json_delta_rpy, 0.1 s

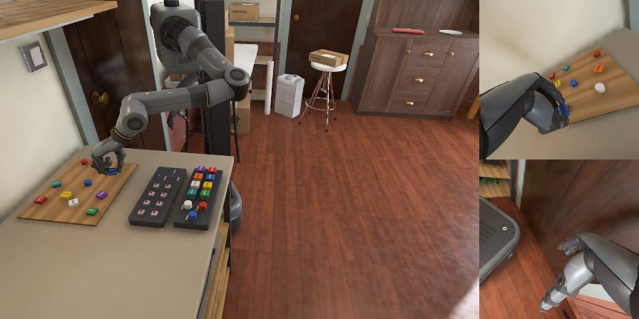R 28 -368 568, -25 1 -97, 97 0 -25, 96, tips 17 -13 122, 29 106 123, 6 107 125, -18 107 121. L 388 498 904, 3 0 -100, -97 24 -3, 22, tips 17 -27 123, 25 -65 124, 6 -65 125, -13 -41 58. Base. Camera 272 1337 1468, -30 -76 -58, -93 36 1

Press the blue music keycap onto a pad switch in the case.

{"left": {"position": {"x": -10.8, "y": 13.7, "z": 2.3}, "rotation": {"roll": -0.2, "pitch": -0.1, "yaw": 8.8}, "grip": 0.08, "ring": {"ring_x": -0.1, "ring_y": -0.9, "ring_z": -0.8}}}
